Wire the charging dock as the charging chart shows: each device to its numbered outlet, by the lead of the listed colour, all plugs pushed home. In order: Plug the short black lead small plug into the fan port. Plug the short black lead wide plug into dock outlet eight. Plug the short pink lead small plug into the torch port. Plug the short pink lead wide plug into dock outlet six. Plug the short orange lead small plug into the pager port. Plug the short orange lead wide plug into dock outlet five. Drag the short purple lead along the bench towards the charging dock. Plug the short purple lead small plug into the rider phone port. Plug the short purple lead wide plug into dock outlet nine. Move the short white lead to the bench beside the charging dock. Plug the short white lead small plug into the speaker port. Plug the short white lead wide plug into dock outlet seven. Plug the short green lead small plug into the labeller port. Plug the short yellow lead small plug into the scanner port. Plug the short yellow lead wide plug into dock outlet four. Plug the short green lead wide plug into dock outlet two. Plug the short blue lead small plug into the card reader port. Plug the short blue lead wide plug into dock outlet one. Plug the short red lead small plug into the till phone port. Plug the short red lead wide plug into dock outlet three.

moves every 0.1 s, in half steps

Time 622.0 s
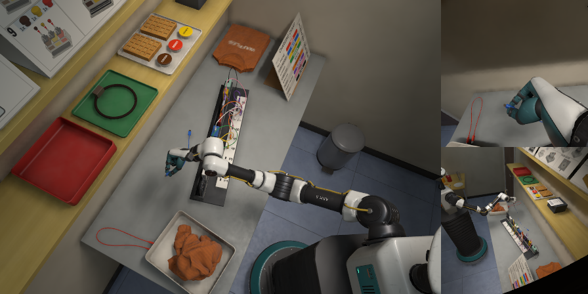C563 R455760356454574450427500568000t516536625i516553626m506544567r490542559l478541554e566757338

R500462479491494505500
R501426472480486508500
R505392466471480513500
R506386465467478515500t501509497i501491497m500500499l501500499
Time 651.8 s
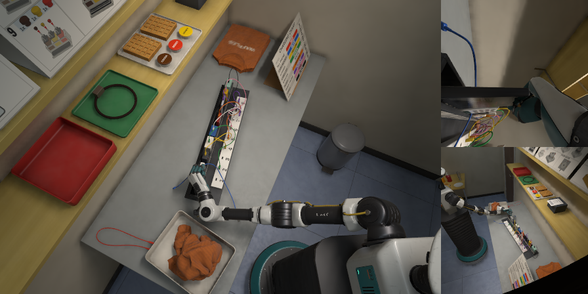C563 R485798378527528592419454537000t509545622i520543623m506543574r490540565l479539559e568770315

Ri501505502m500500498r500501499
Ri501506502m500500497r500501498l500500498
hold
hold
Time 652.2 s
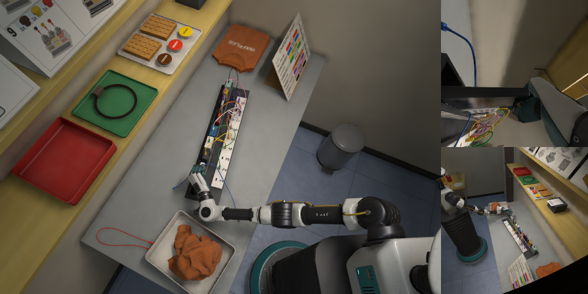C563 R485798378527528592419454537000t509545622i520542623m506543571r491541563l479539557e568770315

hold
Rt502497501i501506503
hold
hold
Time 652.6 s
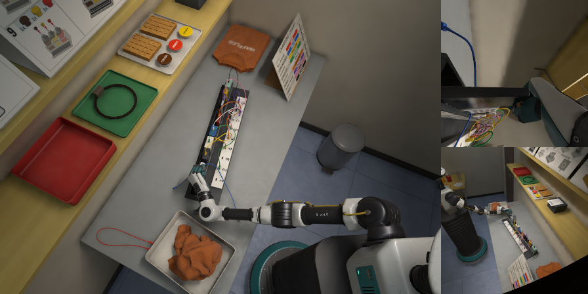C563 R485798378527528592419454537000t509544622i521545624m506543571r491541563l479539557e568770315

Rt502499500i501503501r499500499l500501499
Rm500500499r499500498
Rt502500500m500500498l500501498
hold
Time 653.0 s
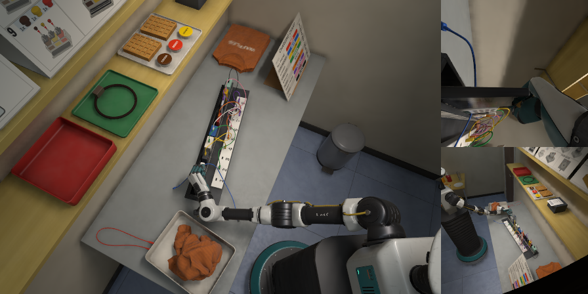C563 R485798378527528592419454537000t509544621i522547624m506543570r490541562l478540556e568770315

Rr500500499
hold
Rt502500501
hold
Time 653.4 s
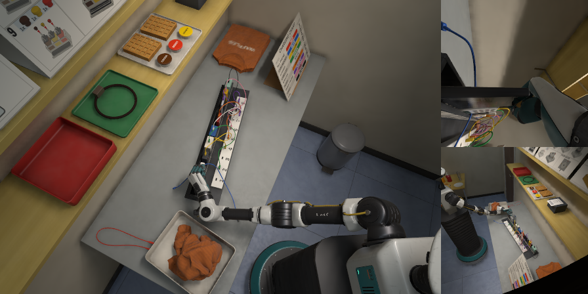C563 R485798378527528592419454537000t510544622i522547624m506543569r490541561l478540555e568770315

hold
Rt502500500
Ri499500500
hold
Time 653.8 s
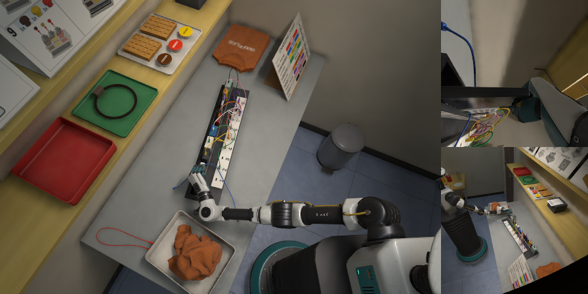C563 R485798378527528592419454537000t510544622i521547624m506543569r490541561l478540555e568770315

hold
Ri500499500
hold
hold
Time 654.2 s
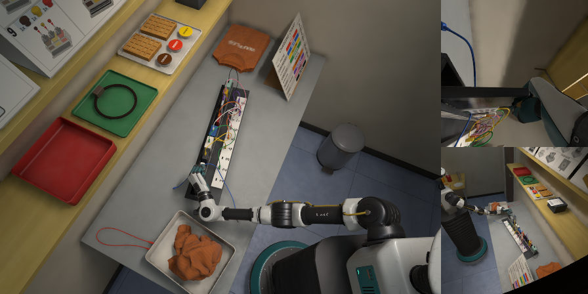C563 R485798378527528592419454537000t510544622i521547625m506543569r490541561l478540555e568770315

hold
hold
Rt502500501i500501500
Rr500500501l501500501
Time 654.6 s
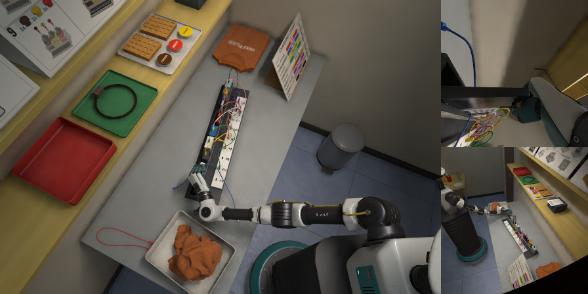C563 R485798378527528592419454537000t510544622i521547624m506543569r490541561l478540555e568770315

Rm500500501
Rt502499500i500503501l501499501
Rt502499500i500504501m500500502r500500502l500499502
Rm500500503
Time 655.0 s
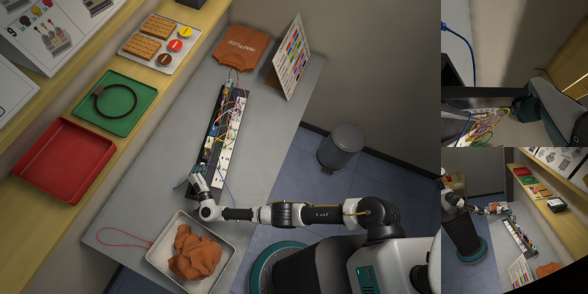C563 R485798378527528592419454537000t509543623i521546624m506543570r490541562l479540556e568770315

Rt502500500i500502501m500500502
Rt502501500
Rm500500499l501500500
Rr500500499l501500499
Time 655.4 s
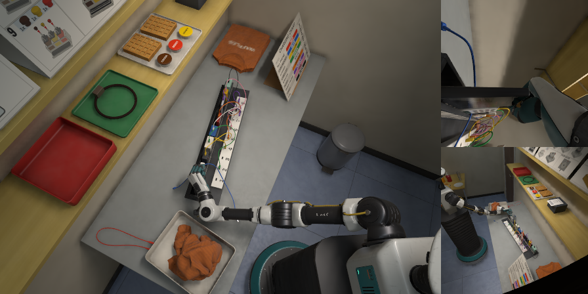C563 R485798378527528592419454537000t510543622i521548625m506543572r490541563l478539558e568770315

Rt502501500
Ri501500500m500500499
Rm500500499r500500499l500501499
Ri500499500m500500498
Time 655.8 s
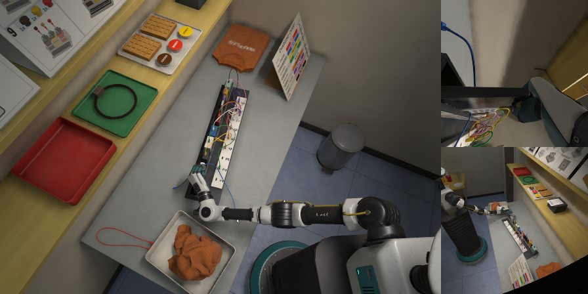C563 R485798378527528592419454537000t510544622i521548625m506543570r490541563l479539556e568770315

Rr500500498
Rl500500499
Rt502499501i500501501r500500499
Rm500500501r500500501l500500501
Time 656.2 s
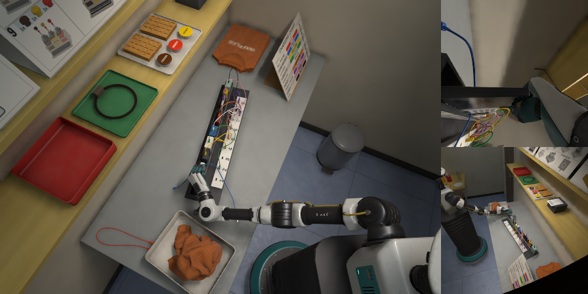C563 R485798378527528592419454537000t510543622i521547625m506543569r490541561l478540555e568770315

Rm500500502r500500502
Rt502501500i500499500m500500501r500500501l501500501
Rm500500499r500500499l501500499
R504494498
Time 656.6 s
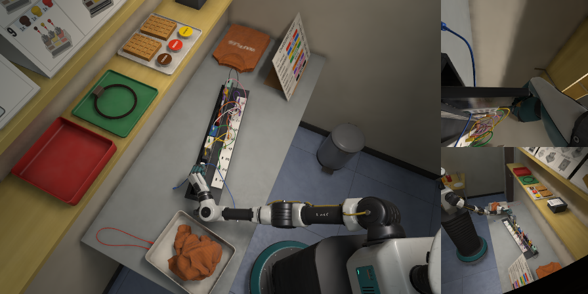C563 R485798378527528592419454537000t510544623i521548625m506543570r490541562l479540556e568770315

R501472497492500502500t502498500i500501500m500501500r500501500l500499500
R500444496483498502500t502490501i499509502m500500503r500500502l500500502
R493422488472496503500t502485501i498517501m500500505r500500504l500500503
R486424478465496502500t502485501i498518501r500499503
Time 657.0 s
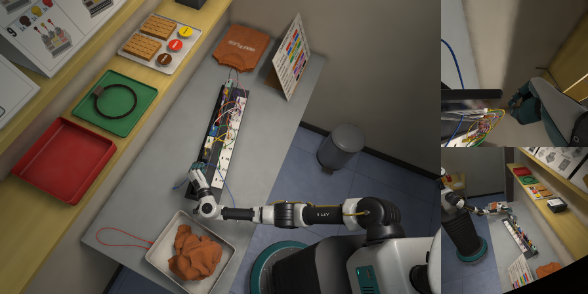C563 R484790377525537589419457541000t512536623i520555626m506543572r490541563l479540557e571773315

R474428468459496503500i498511500r500500502l500500502
R467438463456496503500i498505500r500500501
R465452460456494503500t501499501i498501500r500500501
R463460459456496503500l501499501
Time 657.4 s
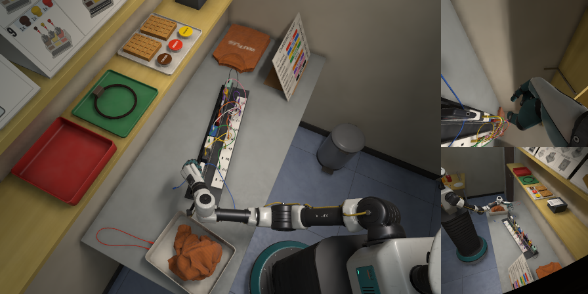C563 R478779370521562575418469549013t512527624i518566626m506543574r490540566l478540559e566768312

R462470457456496503500t501500500i498500499
R461476455454496504500t501500500
R461480455455494505500t501500500i499500500
R461482460459496503500t501500500
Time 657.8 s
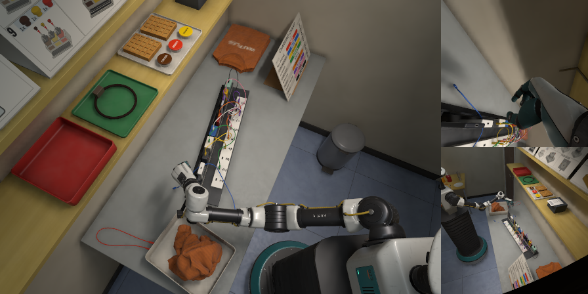C563 R470776361518583553417483554013t513527624i516566625m506543574r490540566l479539560e557759310

R471486470470496502500t502500500i499500500
R487490484483498502500t501500500
hold
hold
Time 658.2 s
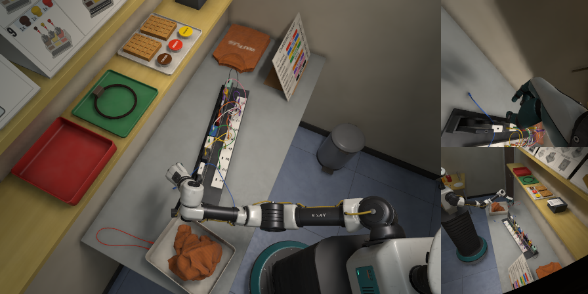C563 R465775357516590541417490554013t515527624i515566625m506543574r490540566l479539560e554754309

R504496498
hold
B506500501
B516499505
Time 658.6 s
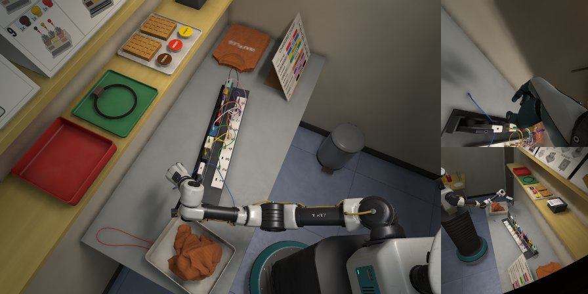C563 R465774356515590541417489554013t515527624i515566625m506543574r490540566l479539560e553754309

B526499508
B532499511
B533499511
B529499510
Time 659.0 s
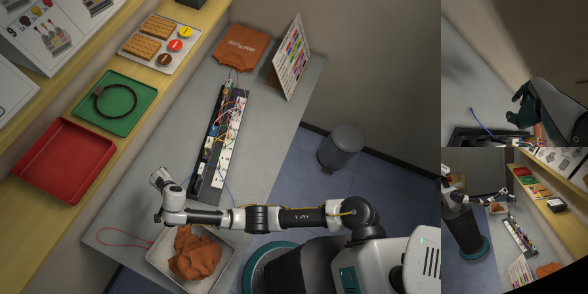C563 R447776351515590542415490551013t515527624i515566625m506543574r490540566l479539560e540754307

B520499506
hold
hold
hold
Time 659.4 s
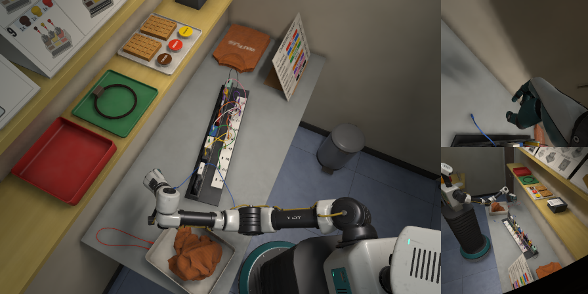C563 R445774350514590542415489551013t515527624i515566625m506543574r490540566l479539560e535755306

hold
hold
hold
hold
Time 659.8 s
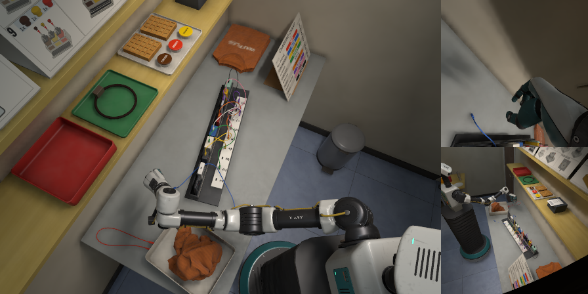C563 R444775350514590542415490551013t515527624i515566625m506543574r490540566l479539560e535754306

hold
hold
hold
hold
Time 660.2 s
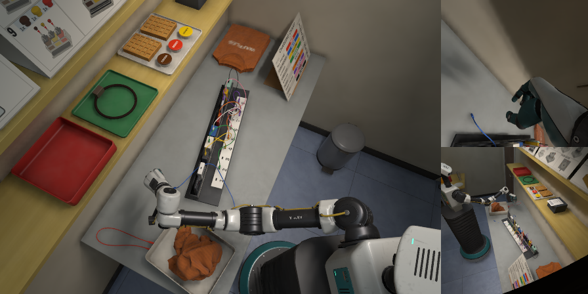C563 R445775350514590542415490551013t515527624i515566625m506543574r490540566l479539560e535754306

R501498497
R501508497e498508501
R503522496e499526503
R504542498e499544503
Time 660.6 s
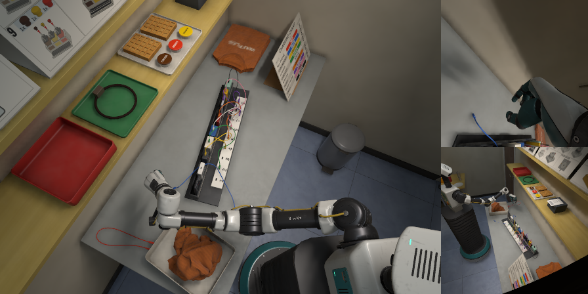C563 R444779350514590542415490551013t515527624i515566625m506543574r490540566l479539560e535756306

R504552498e499552503
R502550499e499550503
R502544499e498548501
R502536499e496546502
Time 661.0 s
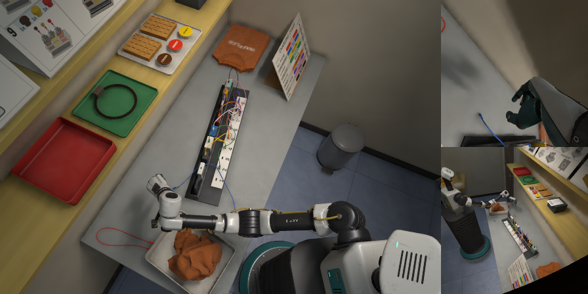C563 R444790350514590542415490551013t515527624i515566625m506543574r490540566l479539560e535766306

R504538498e496548502
R503538496e496548502
R503536496e496548502
R502534499e495548503
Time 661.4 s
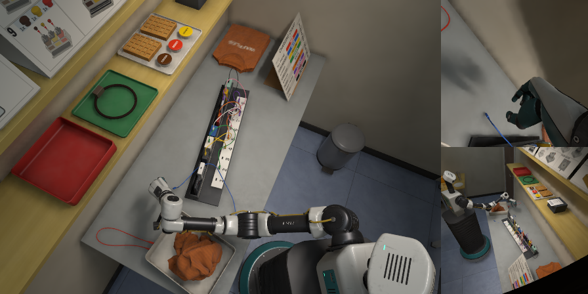C563 R444798350514590542415490551013t515527624i515566625m506543574r490540566l479539560e535777306

R502528499e493546503
R504516498e493536503
hold
hold
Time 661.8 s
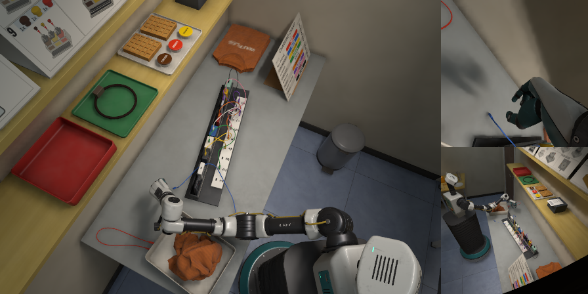C563 R444801350514590542415490551013t515527624i515566625m506543574r490540566l479539560e534784307

R504494498
hold
hold
R506526508
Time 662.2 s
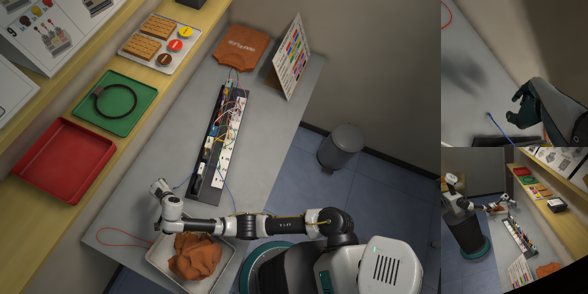C563 R445801350514590542415490551013t515527624i515566625m506543574r490540566l479539560e534784307

R512552516500502500500
R517574521500504500500
R515574522
R515570522502502499500
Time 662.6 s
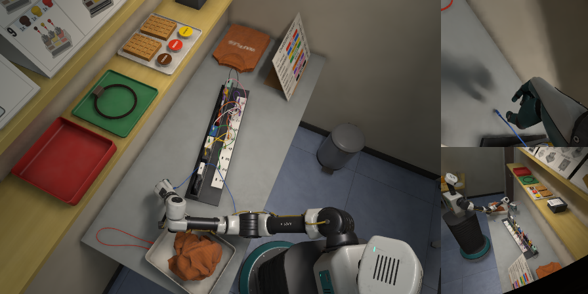C563 R447816354515590542416490553013t515527624i515566625m506543574r490540566l479539560e537788309

R514564520502502499500
R512552516
R510538511500502500500
R507520506
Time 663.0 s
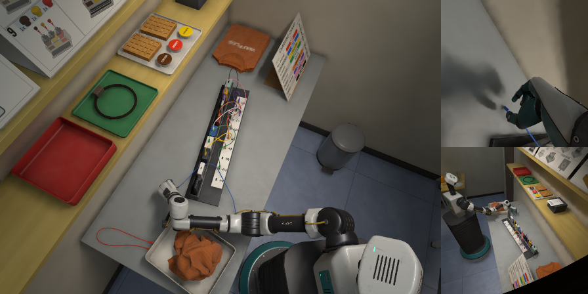C563 R449826358516589542416490554013t515527624i515566625m506543574r490540566l479539560e540791311

hold
hold
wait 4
R501498497
hold
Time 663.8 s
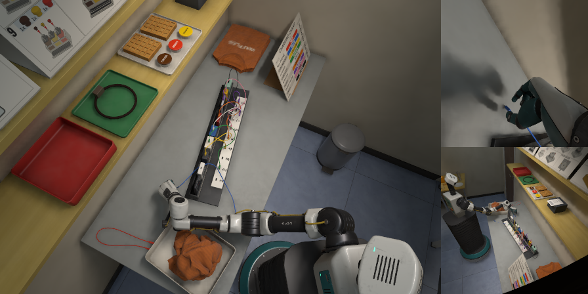C563 R449826358516589542416490554013t515527624i515566625m506543574r490540566l479539560e540791311

R500496496
hold
R501496497
hold
R504504503501500502500
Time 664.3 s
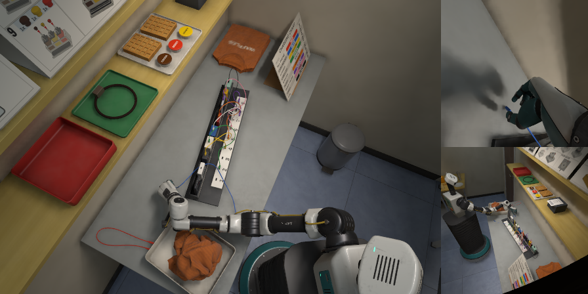C563 R449826358516589542416490554013t515527624i515566625m506543574r490540566l479539560e540791311

R507520510
R510528517
R513522523
R510510522
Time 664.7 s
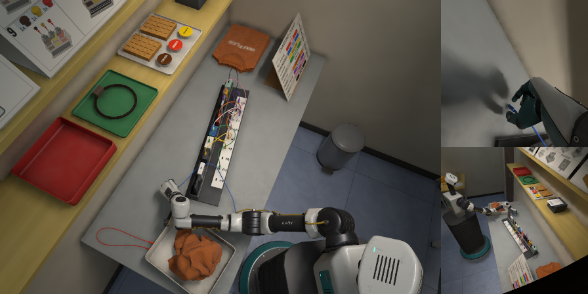C563 R450831361516589542416490554013t515527624i515566625m506543574r490540566l479539560e541792312

R508504512
hold
hold
hold
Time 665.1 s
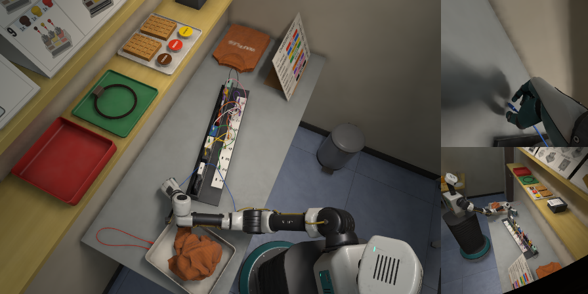C563 R450832362516589542416489554013t515527624i515566625m506543574r490540566l479539560e542793313

hold
Rt500505500i500496500
R504496498
Rt500505500i500496500
Rt500504500i500495500
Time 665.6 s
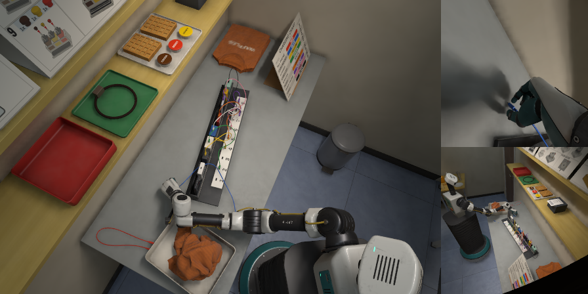C563 R451832362516589542416489554007t515532624i515562625m506543574r490540566l479539560e542793313

Rt500504500i500495500
Rt500504500i500495500
Rt500504500i501495500
Rt500505500i500499500
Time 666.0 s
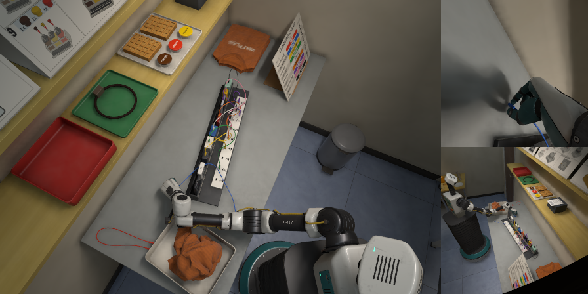C563 R451832362516589542416489554000t515535625i516558626m506543574r490540566l479539560e542793313

Rt500502499i500497499
R504496498t501506497i501493497m500500499r500500498l500500498
Rt501509496i502488495m500500497r500500497l500500497
Rt501511497l501500497
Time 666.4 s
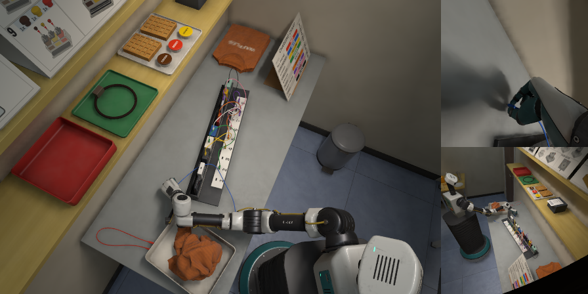C563 R451832362516589542416489554000t515537624i516555625m506544573r490540564l479539558e542793314

Rt501510497i502490497m500500497r500500497l501500497
Rm500500497r500500497
Rm500500497l500500497
Rm500500497r500500497
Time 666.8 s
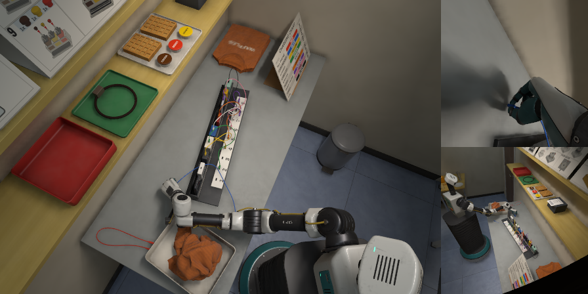C563 R451832362516589542416489554000t515538624i517555625m506544569r490540561l479539555e542793313

hold
R500486500t501510497i501489496m500500497r500501497l500501498
R496470502
R496456502
